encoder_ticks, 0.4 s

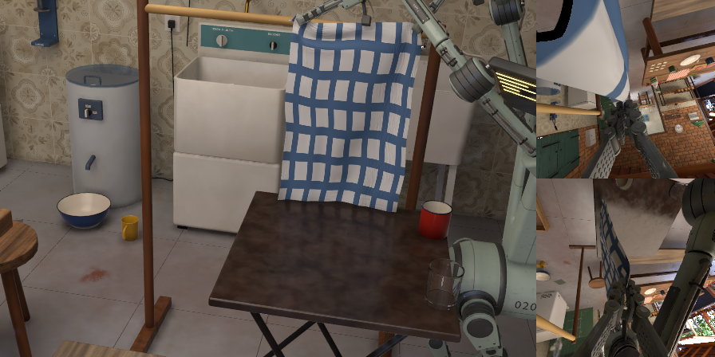R joints 158 9 -101 61 -47 88 -115, 475 79 1318, 52 30 -80, 0 93 36, 3. L joints 130 7 -85 38 77 -78 31, 771 84 1313, 85 0 -53, 0 100 0, 3. Torso joints 249. Camera 584 1843 1664, 13 -90 -42, -98 -17 6
3843,2146,901,2743,1518,3050,737,3,3531,2130,1080,2482,2922,1159,2406,3,249

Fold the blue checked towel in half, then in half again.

3848,2131,911,2680,1513,3077,715,6,3547,2089,1091,2403,2914,1171,2368,4,249
